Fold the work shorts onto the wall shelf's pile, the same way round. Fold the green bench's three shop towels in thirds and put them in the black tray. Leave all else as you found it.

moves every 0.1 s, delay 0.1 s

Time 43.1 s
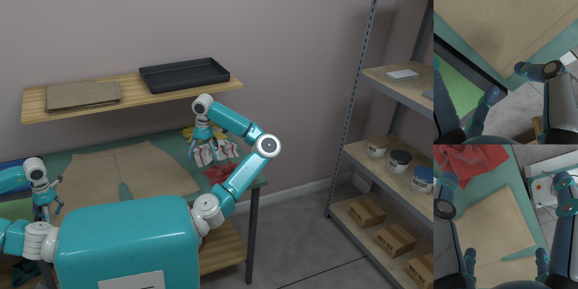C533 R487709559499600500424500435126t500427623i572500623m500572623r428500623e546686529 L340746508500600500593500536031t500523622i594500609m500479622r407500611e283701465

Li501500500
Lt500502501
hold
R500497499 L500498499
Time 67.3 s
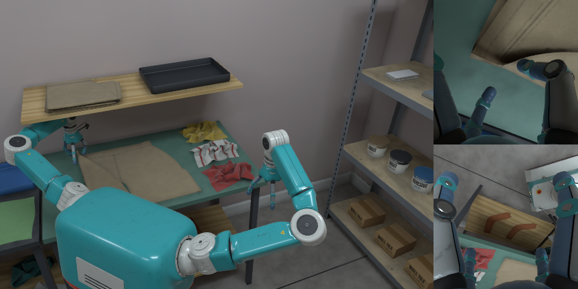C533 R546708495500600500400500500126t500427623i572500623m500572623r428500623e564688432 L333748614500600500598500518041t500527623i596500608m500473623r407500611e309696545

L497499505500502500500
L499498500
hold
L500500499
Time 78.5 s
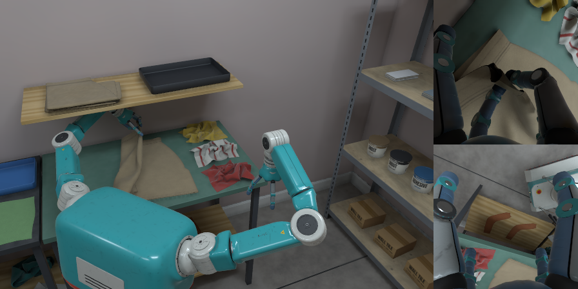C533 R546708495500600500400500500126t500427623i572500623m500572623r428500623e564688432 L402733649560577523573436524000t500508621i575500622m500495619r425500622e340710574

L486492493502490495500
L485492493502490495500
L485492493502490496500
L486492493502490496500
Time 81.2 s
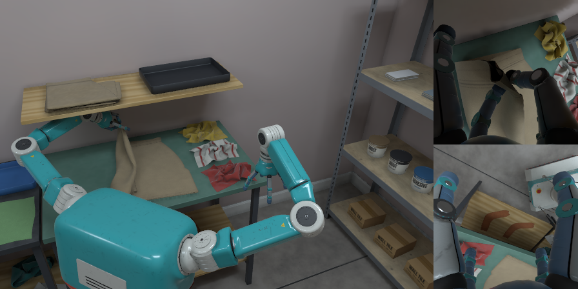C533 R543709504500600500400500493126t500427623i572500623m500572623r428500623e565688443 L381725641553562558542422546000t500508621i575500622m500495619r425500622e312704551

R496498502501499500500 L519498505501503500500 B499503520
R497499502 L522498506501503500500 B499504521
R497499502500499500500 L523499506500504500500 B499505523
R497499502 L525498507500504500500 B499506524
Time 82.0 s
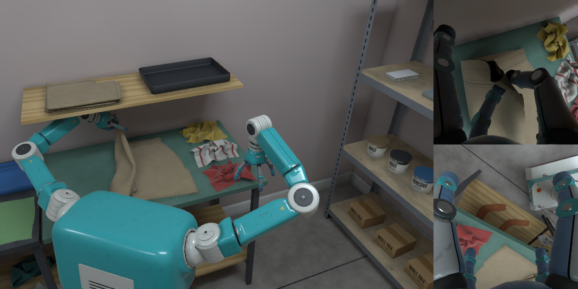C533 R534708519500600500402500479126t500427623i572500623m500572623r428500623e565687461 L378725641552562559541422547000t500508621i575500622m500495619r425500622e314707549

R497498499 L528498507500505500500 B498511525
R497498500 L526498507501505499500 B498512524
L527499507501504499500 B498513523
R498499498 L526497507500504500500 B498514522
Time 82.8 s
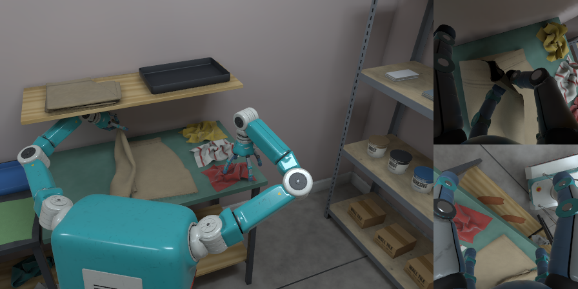C533 R524709533500600500406500466126t500427623i572500623m500572623r428500623e564687481 L379725641552562558541422547000t500508621i575500622m500495619r425500622e321710548

R500498496 L520498505501503500500 B498518512
R501499496500501500500 L517498504500502500500 B498519510
R501499496 L514498503500502500500 B498519508
R501499495500501500500 L512498502500502500500 B498520505
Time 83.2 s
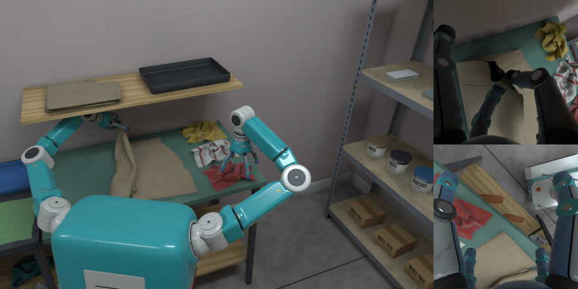C533 R522708535500600500406500465126t500427623i572500623m500572623r428500623e564687484 L381725642553562558542422546000t500508621i575500622m500495619r425500622e323710548

R502498495 L509499502500502500500
R503498495500501500500 L508498501
R502499496 L506498501500501500500
R501499497500501500500 L504499500
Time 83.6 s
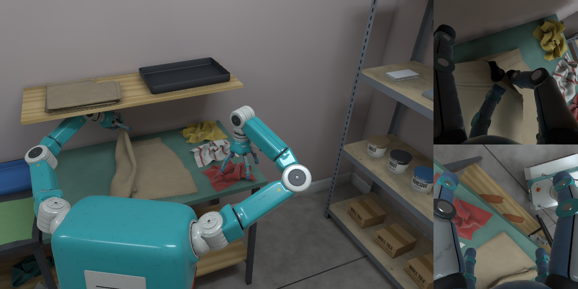C533 R523708534500600500406500465126t500427623i572500623m500572623r428500623e565687483 L384725643554562557543422545000t500508621i575500622m500495619r425500622e327710549

hold
L500497499
hold
hold
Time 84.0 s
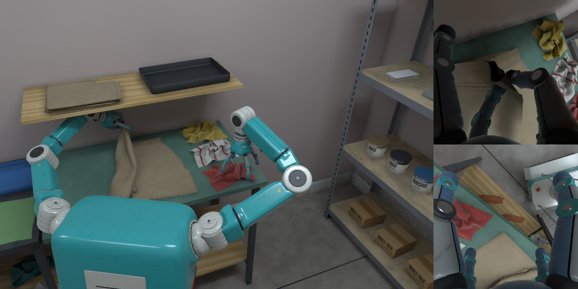C533 R523708533500600500406500466126t500427623i572500623m500572623r428500623e565687483 L385725643554562557543422545000t500508621i575500622m500495619r425500622e327710549

B500500500
hold
Ri504500498r496500498
Ri511500495r489500495 L499497497
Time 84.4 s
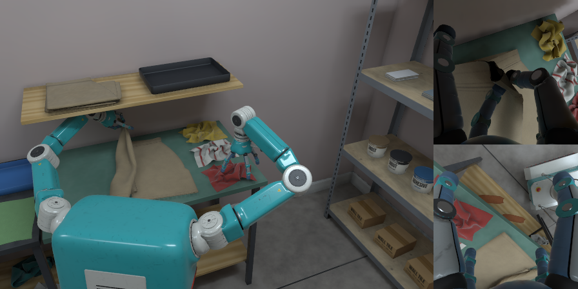C533 R523709534500600499406500466126t500427623i572500623m500572623r428500623e565687483 L385725644554562557543422545000t500508621i575500622m500495619r425500622e328710550

Ri517500490r483500490 L499497498
Ri516500490r484500490
Ri514500490r486500490
hold
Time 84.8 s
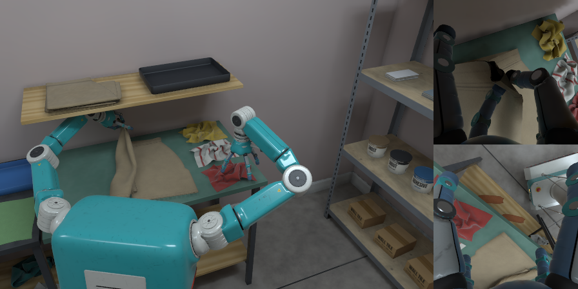C533 R523708533500600500406500466126t500427623i588500615m500572623r412500615e565687483 L385725643554562557543422545000t500508621i575500622m500495619r425500622e327710549

Ri506500496r494500496
Ri503500497r497500497
R499499499t500501500m500499500
R495500499t500505502i499500500m500493503r501500500 L501498499
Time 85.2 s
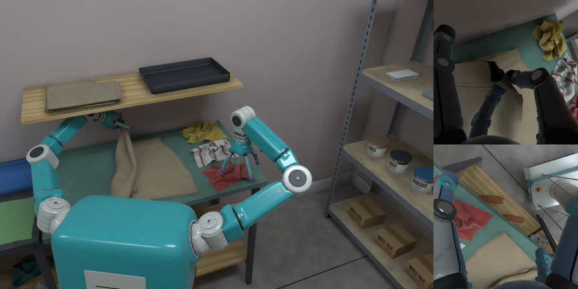C533 R523708533500600500406500466126t500427623i595500609m500572623r405500609e565687483 L385725643554562557543422545000t500508621i575500622m500495619r425500622e327710549

R489502501500499500500t500502500i502500498m500498500r498500498e497494502
R481505503500498500500t500504500m500497500e494493507
R475507503500498500500t500507502i502500498m500489503r498500498
R467511505500498500500t500501499i503500497m500500499r497500497
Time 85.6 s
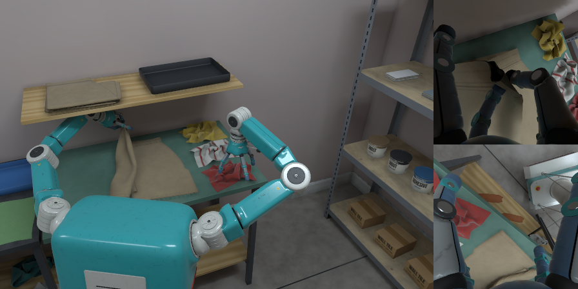C533 R517710534500600500407500464123t500431624i593500611m500568624r407500611e563685487 L385725643554562557543422545000t500508621i575500622m500495619r425500622e327710549

R461512506500497500500t500506499m500495499
R457514506500496500500t500508498m500495497
R456514507501496500500t500510499m500493498
R456515507501496500500t500508500m500491499e477498529
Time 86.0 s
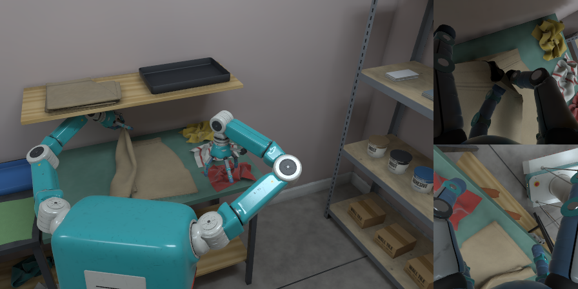C533 R499717538500600500409500459107t500440623i592500612m500560624r408500612e555685500 L385725643554562557543422545000t500508621i575500622m500495619r425500622e327710549

R456514507500497501500t500507500m500489500e475497528
R455513507500497501500t500506500m500488500e472499529
R455514507500497501500t500506500m500488500e470502529
R455515507t500506500m500488500e469503527
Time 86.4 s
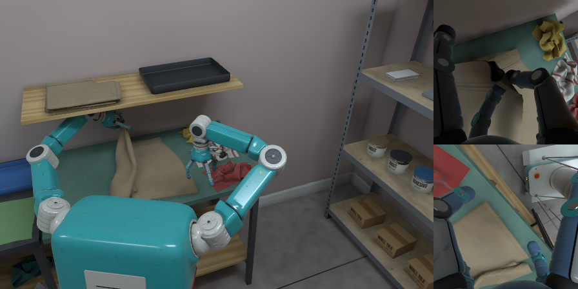C533 R482722541500600500410500455089t500448623i592500612m500550623r408500612e546685509 L385725643554562557543422545000t500508621i575500622m500495619r425500622e327710549

R455514508500499501500t500506500m500488500e466503526
R455513508t500507500m500490500e466503523
R455513508500501502500t500507500m500493500
R455513508500502503500t500511500m500495500
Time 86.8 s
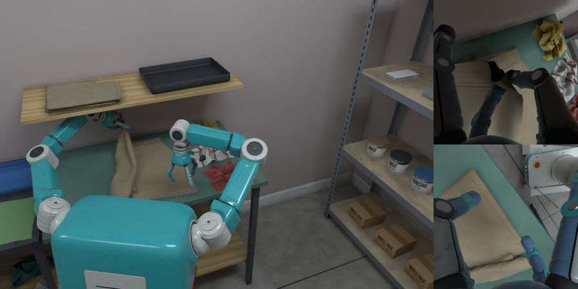C533 R463730544499600499411499454069t500455623i592500612m500537623r408500612e531686521 L385725643554562557543422545000t500508621i575500622m500495619r425500622e327710549

R456513508500503503500t500512500m500495500
R456513508499503502500t500512500m500495500
R455513509499504502500t500511500m500495500e461507512
R457512509500504503500t500505500m500495500e462506509
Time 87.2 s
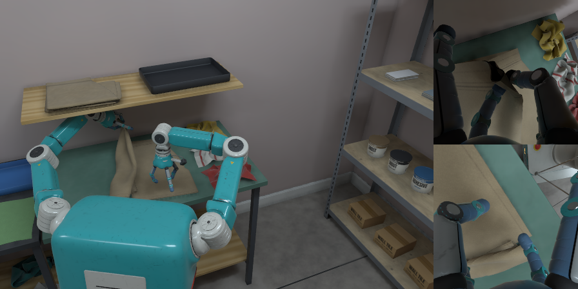C533 R441737549496600497410495458048t500469623i592500612m500531623r408500612e511690530 L385725643554562557543422545000t500508621i575500622m500495619r425500622e327710549

R459511508500504503500t500505500m500495500e463507507
R464510506499503502500t500504500m500495500e467508505
R470508505500503502500t500505500m500495500e473507503
R478506504500502502500t500504498m500494498e479506502
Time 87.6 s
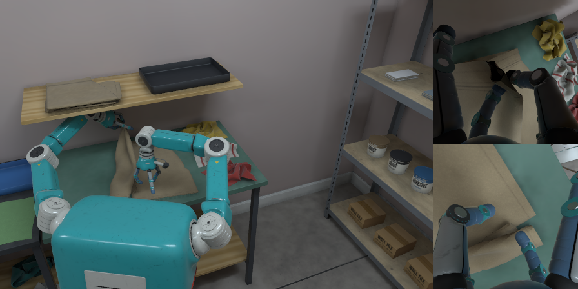C533 R424742552492600496408492463036t500476623i592500612m500525623r408500612e496693532 L385725643554562557543422545000t500508621i575500622m500495619r425500622e327710549

R484504503t500512495i502500499m500483493r498500499e486503500
R491501501500501501500t500503499i504500497m500496499r496500497e492501500
R497499499t500507498i502500499m500490496r498500499e499501500
Rt500494503i503500498m500507504r497500498
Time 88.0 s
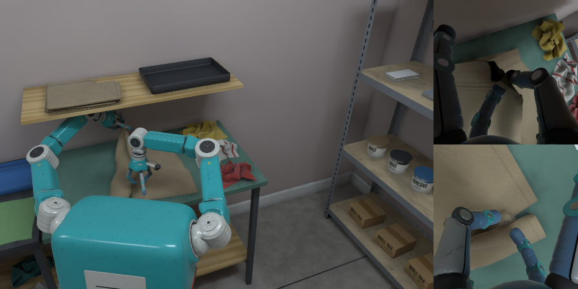C533 R418744554491600496407490465017t500484620i594500611m500515619r406500611e492694532 L385725643554562557543422545000t500508621i575500622m500495619r425500622e327710549

hold
hold
hold
R498502500501500499500m500501500
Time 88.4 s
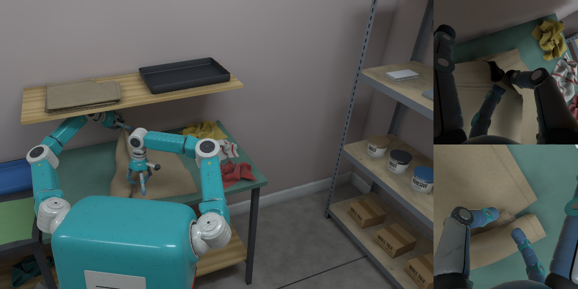C533 R418744554491599496407490465028t500479623i595500610m500521623r405500610e492694532 L385725643554562557543422545000t500508621i575500622m500495619r425500622e327710549

R495505501501500498500t500501500m500499500
R492508502501500497500i502500498r498500498
R491511503501500496500t500501500i501500499r499500499
R492513503502500496500t500504498m500493497
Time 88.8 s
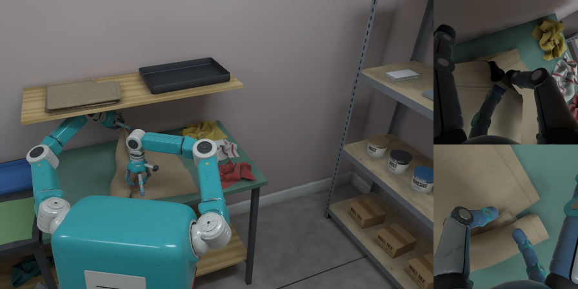C533 R416746554493600498407493465028t500479623i595500610m500521623r405500610e489695532 L385725643554562557543422545000t500508621i575500622m500495619r425500622e327710549

R493513502502500497500t500501500m500499500
R495513501501500497500t500504499i501500499m500494498r499500499
R496514501t500507497i499500501m500490496r501500501
R498512501501500499500t500499501i503500497m500502501r497500497
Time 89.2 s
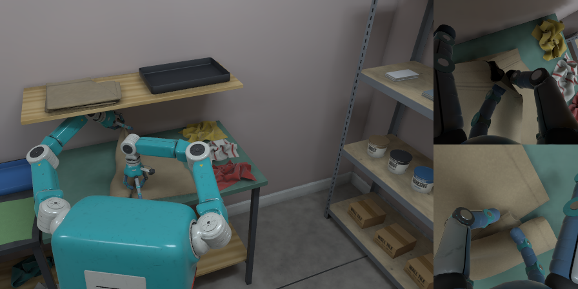C533 R413754556499600499406499465021t500482622i594500610m500516622r406500610e482698532 L385725643554562557543422545000t500508621i575500622m500495619r425500622e327710549

R499509500i503500497r497500497
R500504499i503500497r497500497
Ri503500497r497500497
Rm500504501
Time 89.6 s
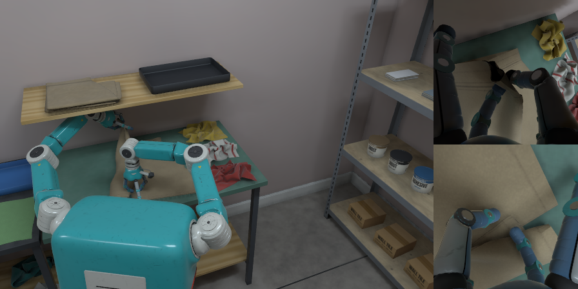C533 R413757556500600500406500465022t500481623i594500610m500517622r406500610e482700533 L385725643554562557543422545000t500508621i575500622m500495619r425500622e327710549

hold
Rm500504501
hold
Rt500502500i502500498m500501501r498500498
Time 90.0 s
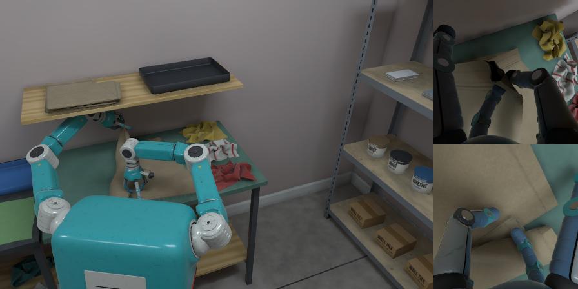C533 R413757556499600500406499465025t500481623i594500610m500519623r406500610e482700533 L385725643554562557543422545000t500508621i575500622m500495619r425500622e327710549

Rt500505498m500495498
R499499499t500511495i499500500m500486494r501500500
Rt500516492i497500503m500478488r503500503
R499499499i495500504r505500504
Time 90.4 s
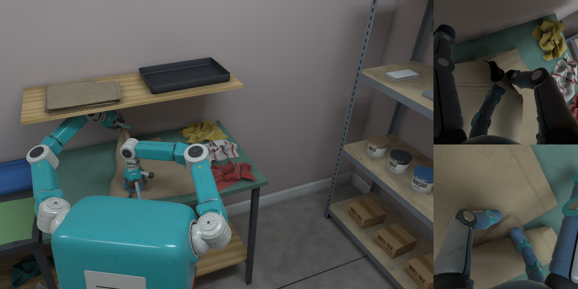C533 R412757556499600500406499465016t500486622i593500611m500515621r407500611e482700533 L385725643554562557543422545000t500508621i575500622m500495619r425500622e327710549

R499499499i495500504m500488493r505500504
R498499498t500494506i506500495m500508508r495500495
Rt500495506
R499498499t500494504m500509506
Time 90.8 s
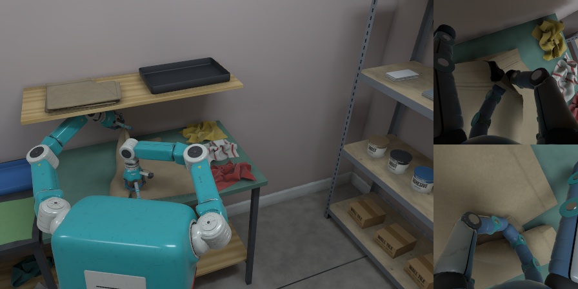C533 R412757556499600500406500465000t500492620i591500613m500505619r409500613e481700533 L385725643554562557543422545000t500508621i575500622m500495619r425500622e327710549

R499498499t500506497i502500498m500494497r497500497
Rt500514493i497500502m500483490r500500499
R499499499t500516491i494500505m500479487r503500502
R499499499t500511494m500485490r504500503
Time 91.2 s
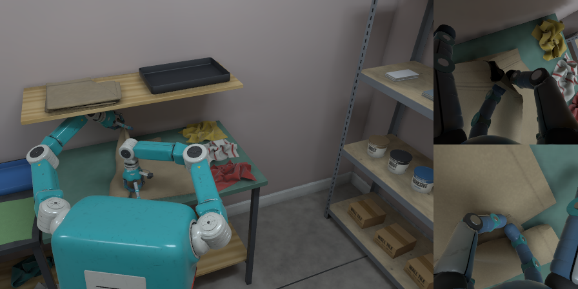C533 R412757556499600500406500465000t500494620i594500610m500504619r409500613e481700532 L385725643554562557543422545000t500508621i575500622m500495619r425500622e327710549

Ri495500504r503500502
R499499499i495500504r502500501
Ri494500504
hold
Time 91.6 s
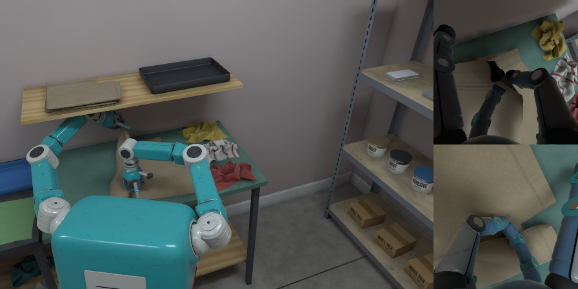C533 R411757556499600500406500465000t500495621i589500615m500503619r415500618e481700532 L385725643554562557543422545000t500508621i575500622m500495619r425500622e327710549

Rr499500499
Ri497500502
Ri496500502
hold
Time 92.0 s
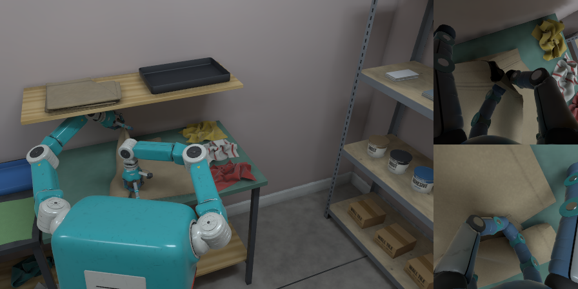C533 R411757556499600500406500465000t500495621i583500618m500503619r417500619e481700532 L385725643554562557543422545000t500508621i575500622m500495619r425500622e327710549

Ri498500501
R499499498t500508495i503500498m500489493
R496499497t500502499i509500494m500497499r491500494
Rt500496502i511500493m500505503r486500490
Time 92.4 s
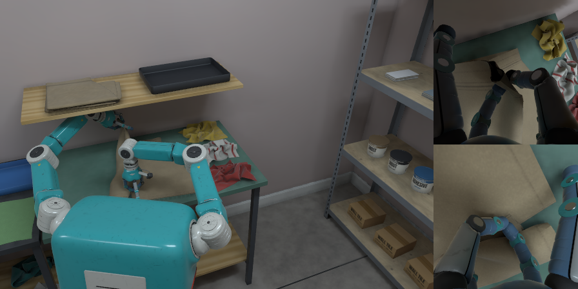C533 R411757556499600500406500465000t500495621i582500619m500503619r417500619e480700532 L385725643554562557543422545000t500508621i575500622m500495619r425500622e327710549

Rt500495502i511500492m500507504e497508501
Rt500495502i509500493e499514503
R499499499t500494501m500507502e499515503
R497499498m500505502
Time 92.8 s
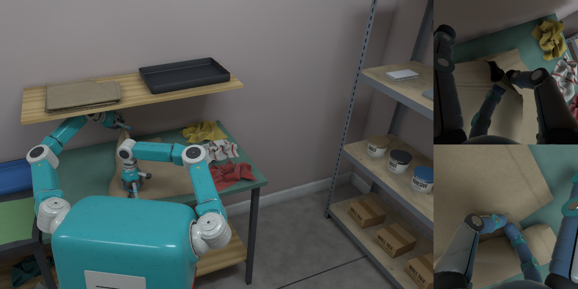C533 R410757555500600500406500465003t500491622i593500612m500508622r405500610e480703533 L385725643554562557543422545000t500508621i575500622m500495619r425500622e327710549

R497500498t500492501i503500497m500509501
R496499498t500492502i503500497m500509502
R497499498t500493501m500509501e496503500
Ri502500498m500507501e499509501
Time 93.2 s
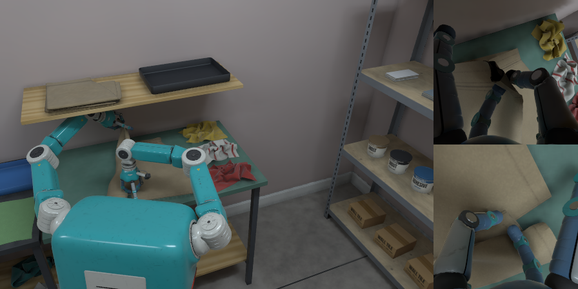C533 R409757555499600500406499465016t500484623i594500611m500514623r404500609e479704533 L385725643554562557543422545000t500508621i575500622m500495619r425500622e327710549

Re500515502
R499499499t500498501m500505501
R498499498t500503499m500496499
R497499498i502500498m500497499
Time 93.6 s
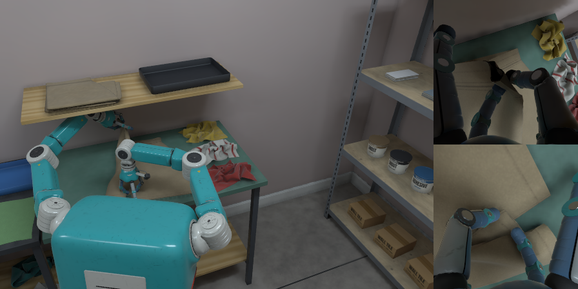C533 R408757555499600500406499465024t500481623i593500611m500519623r404500609e478708533 L385725643554562557543422545000t500508621i575500622m500495619r425500622e327710549

Rt500502499m500497499
R499499499t500499500m500501500
Ri502500498m500502501
hold
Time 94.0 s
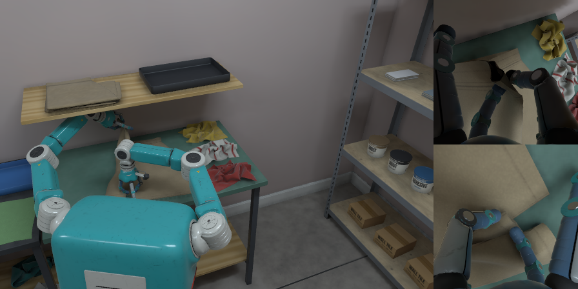C533 R408757554499600500406499465020t500483623i592500612m500516622r404500609e478708533 L385725643554562557543422545000t500508621i575500622m500495619r425500622e327710549

Ri502500498m500503501
Ri504500496
Rt500499501i505500496
hold
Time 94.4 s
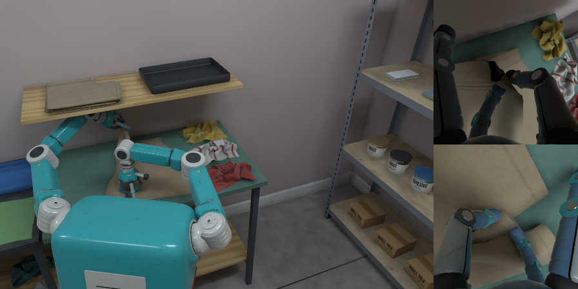C533 R408757554499600500406499465022t500482623i591500613m500518623r404500609e478708533 L385725643554562557543422545000t500508621i575500622m500495619r425500622e327710549

Rm500502501
R500499500
hold
R500499501500500501500
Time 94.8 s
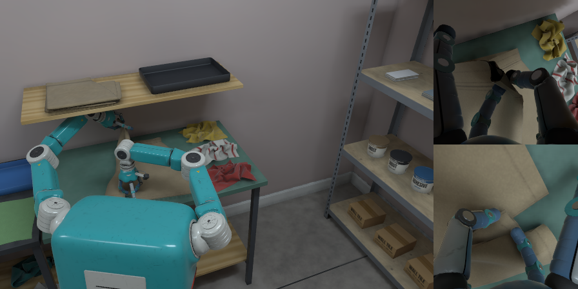C533 R408757554499600500406499465023t500482623i595500609m500519623r404500609e478708533 L385725643554562557543422545000t500508621i575500622m500495619r425500622e327710549

R500499502500500502500t500499500
R500500502500500502500
R500501501
R500502501501500501500
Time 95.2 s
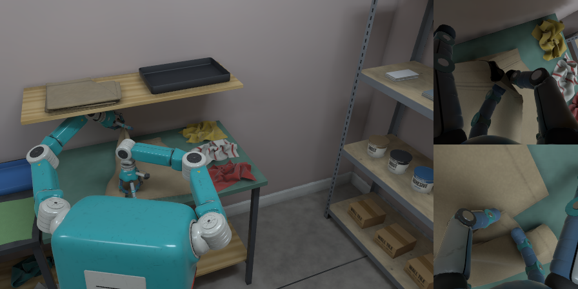C533 R408757555497600500406497465024t500482623i596500609m500519624r404500609e479709533 L385725643554562557543422545000t500508621i575500622m500495619r425500622e327710549

R500503501m500501500
R500504500500500500500m500501500
Rt500498501m500499500
Rm500499500
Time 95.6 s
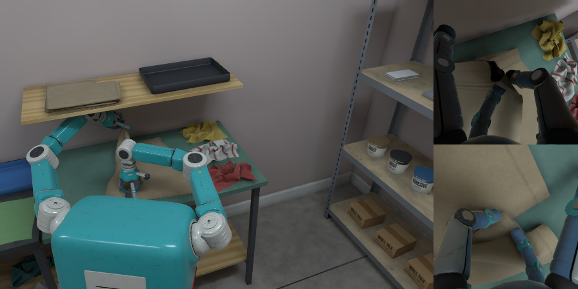C533 R408758556496600501407497465023t500483622i596500609m500519623r404500609e479709533 L385725643554562557543422545000t500508621i575500622m500495619r425500622e327710549

hold
Rt500497502
Rt500501500m500496499
Rt500507497i498500501m500487494r503500503
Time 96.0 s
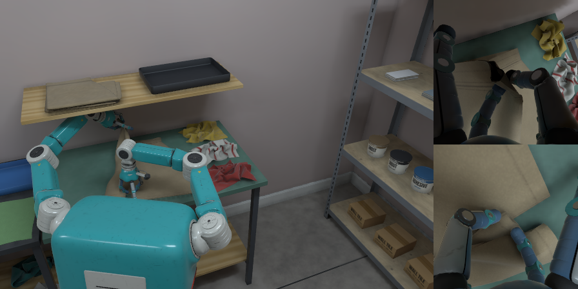C533 R408758556496600500407497465022t500483622i596500609m500518623r404500609e479709533 L385725643554562557543422545000t500508621i575500622m500495619r425500622e327710549

Rt500513494i496500504m500479489r505500504
Rt500513493i493500505m500480488r505500504
Rt500508496i494500505m500487493r505500504
Rt500504499i495500504m500493497r505500504
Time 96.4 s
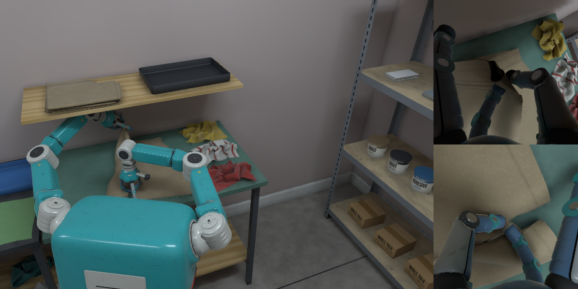C533 R408758556497600500407497465002t500491619i591500613m500507618r408500612e479710533 L385725643554562557543422545000t500508621i575500622m500495619r425500622e327710549

Rt500506497i494500504m500490495r505500504
Rt500508496i496500503m500488493r506500504
Rt500509495m500487492r506500504
R500500499i498500501r506500504
